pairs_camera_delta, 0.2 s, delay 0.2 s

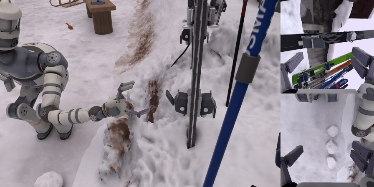R -625 -17 909, 3 83 55, 100 0 -5, 120. L 4 16 816, 85 -31 -42, -48 -78 -40, 120. Camera 1122, -3 -83 -56

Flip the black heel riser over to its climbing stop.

done
